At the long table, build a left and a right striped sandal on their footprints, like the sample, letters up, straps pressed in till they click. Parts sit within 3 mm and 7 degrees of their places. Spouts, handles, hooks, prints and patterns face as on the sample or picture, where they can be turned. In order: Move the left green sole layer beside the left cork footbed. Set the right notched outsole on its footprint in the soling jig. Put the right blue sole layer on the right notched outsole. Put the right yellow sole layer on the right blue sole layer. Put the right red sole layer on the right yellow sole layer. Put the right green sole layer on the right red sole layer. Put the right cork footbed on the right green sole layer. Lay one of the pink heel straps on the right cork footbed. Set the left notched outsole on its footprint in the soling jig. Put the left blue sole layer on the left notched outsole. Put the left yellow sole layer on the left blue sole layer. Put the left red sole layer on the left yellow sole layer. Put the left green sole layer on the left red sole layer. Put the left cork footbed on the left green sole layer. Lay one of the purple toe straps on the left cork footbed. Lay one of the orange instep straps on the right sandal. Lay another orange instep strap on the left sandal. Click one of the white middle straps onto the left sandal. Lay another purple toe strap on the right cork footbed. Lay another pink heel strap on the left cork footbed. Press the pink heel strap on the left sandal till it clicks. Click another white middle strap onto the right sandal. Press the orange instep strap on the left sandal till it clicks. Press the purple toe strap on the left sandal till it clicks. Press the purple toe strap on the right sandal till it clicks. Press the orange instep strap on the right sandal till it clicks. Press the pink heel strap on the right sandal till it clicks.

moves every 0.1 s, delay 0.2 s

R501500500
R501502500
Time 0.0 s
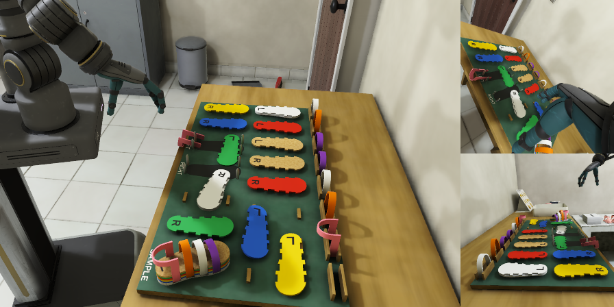C538 R453598411500600500598500522081t513490603i518589604m503590605e377532459

R501509500e500509500
R501518500e500518500
R500528500e500526500
R500533500e501529499
R500533500e501529499
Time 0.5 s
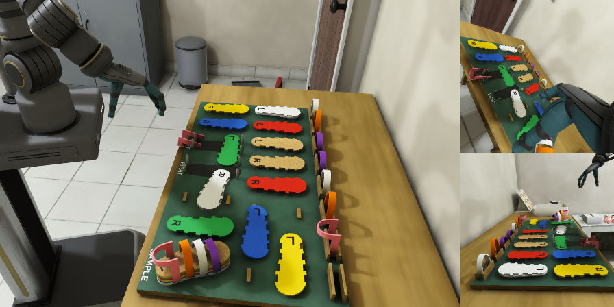C538 R453601411500600500598500522081t513490603i518589604m503590605e377536458

R501531500e501529500
R501530500e500529500
R501528500e500529500
R501522500e499529501
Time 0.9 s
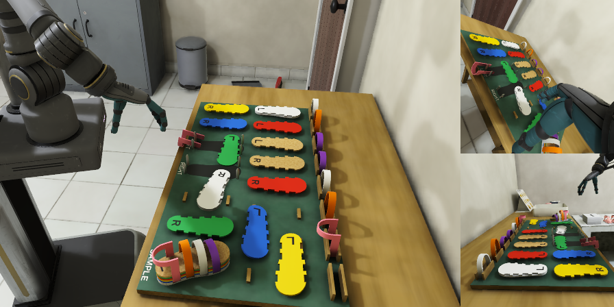C538 R453611411500600500598500522081t513490603i518589604m503590605e377545458

hold
hold
R501502500
hold
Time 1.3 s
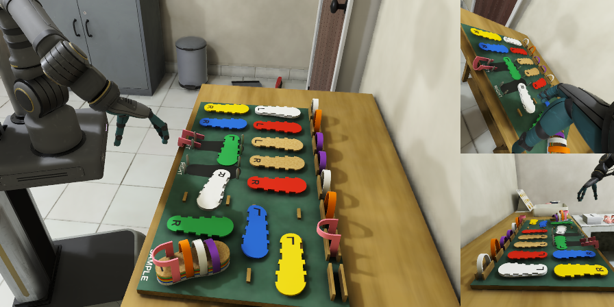C538 R453618411500600500598500522081t513490603i518589604m503590605e377552459

hold
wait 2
Rm500499500
Ri498500500m500484499
Ri496500500m500463488
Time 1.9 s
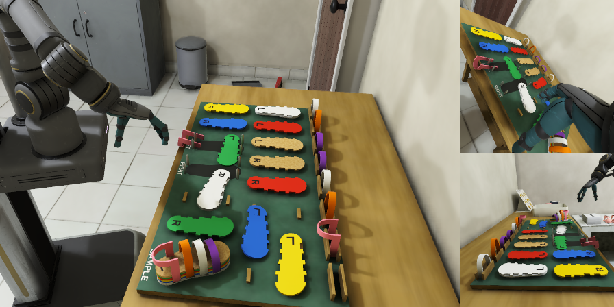C538 R453618411500600500598500522081t513490603i518589604m503589605e377552459

Ri496500500m501453468
Ri497500500m502464463
Rm501484473
Rm501496488
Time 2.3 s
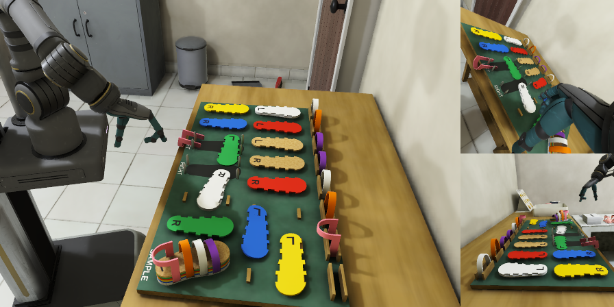C538 R453618411500600500598500522065t513490603i514589604m504545585e377552459

Rm500498494
Rm500500496
Rm500500497 B501497498
B505488491
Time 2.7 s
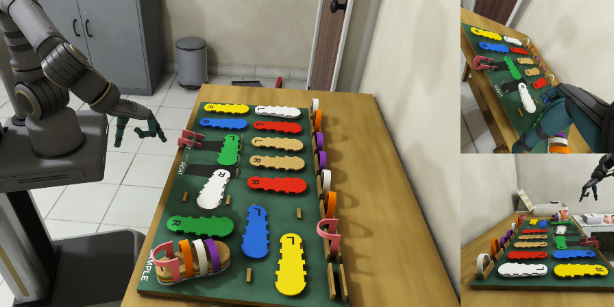C538 R453618411500600500598500522060t513489603i513589604m505536565e377552459

B511476482
B516464473
B519454467
B522447461
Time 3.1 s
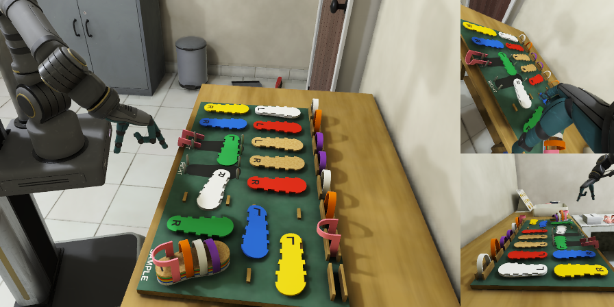C538 R455618403500600500598500518061t513489603i513589604m505537563e380552454

B524442457
B525440455
B524441456
B523444459
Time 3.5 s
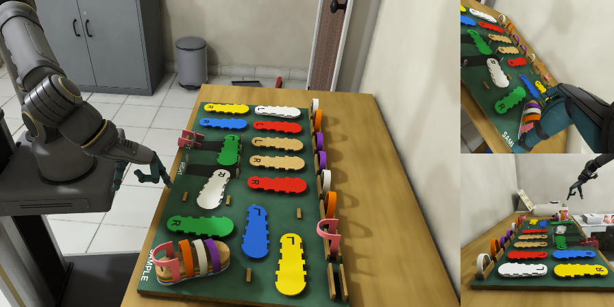C538 R462618372500600500600500507061t513489603i513589604m505537563e393552433

B520450463
B517458469
B513469477
B509481486
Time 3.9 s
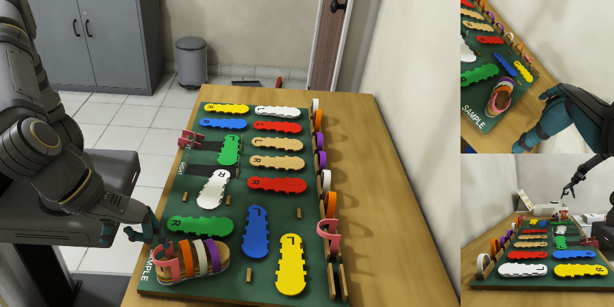C538 R465618337500600500600500494061t513489603i513589604m505537563e405552404

B504492494
hold
hold
hold
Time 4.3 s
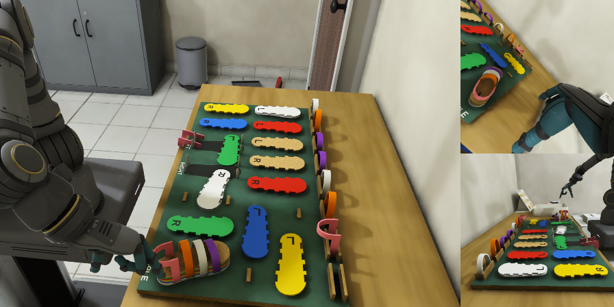C538 R465618330500600500600500491061t513489603i513589604m505537563e407552398

hold
R505501503t500503501i500497501
R511502507t500508501i500492501
R522505516t500511497i500489496
R533508524t500511493i500487490
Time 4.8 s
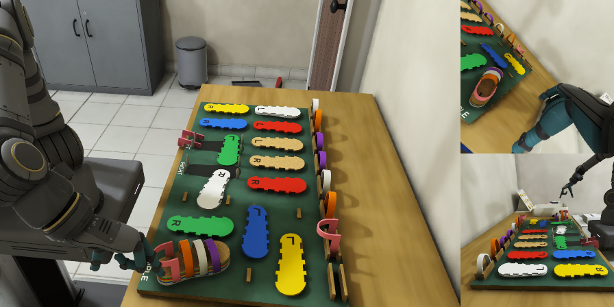C538 R466618331500600500600500491059t513491604i513587604m505537563e407552399

R543511534t500511488i500489487
R550513542t500509490i499494493
R552515549t500507499i500495499m500500499
R552516553t500500498i500500498m500500499
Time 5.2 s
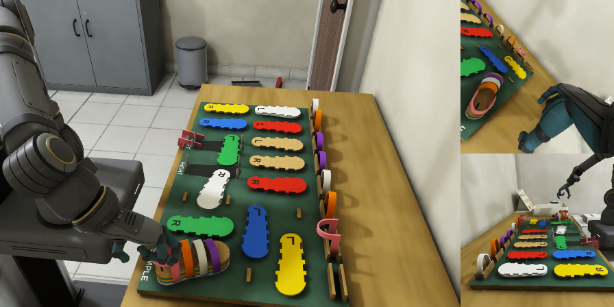C538 R474620337500600500600500491037t513504598i513571596m505537563e407552399

R549517557t500503498i500499499
R546517560t500510497i501491498m500500498
R542517562t501519495i502483494m500500497
R538517565t500501498i500499498m500500501
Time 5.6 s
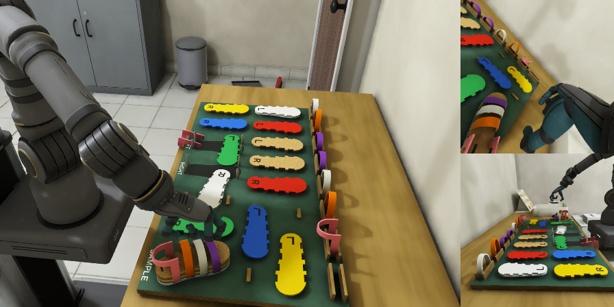C538 R489625352500600500600500491030t513510593i513568593m505537562e408552400

R534516567t500492499i499509500
R530516569
R525516571
R520517572
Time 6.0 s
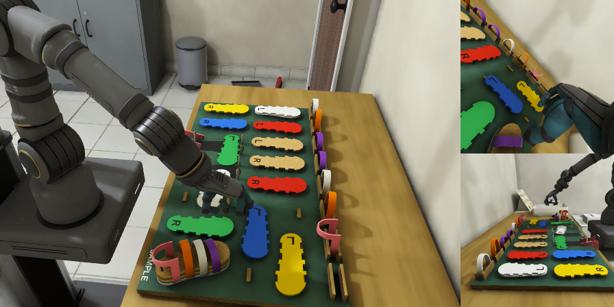C538 R502630372499600500600500491020t513517590i514563591m505537562e410552401

R516516573
R512516574
R508515575
R504515575
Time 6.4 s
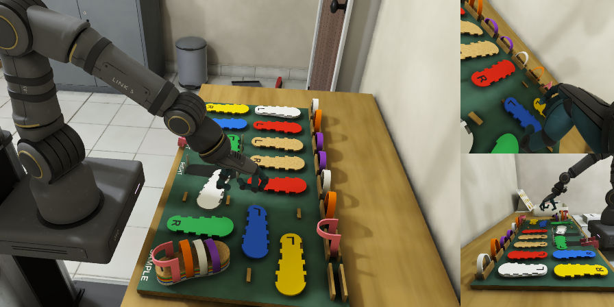C538 R509636393499600499600500492029t513511591i513568591m505537562e413553402

R500514575
R497514575
R494514574
R491514574501501499500
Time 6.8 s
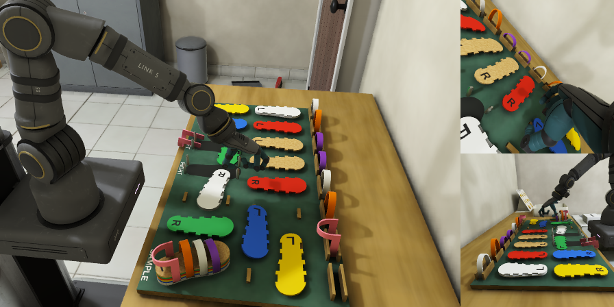C538 R510640417499600499600501492029t513511591i513569591m505537562e418553402

R488515573
R485516572
R484517566e534513513
R485517557
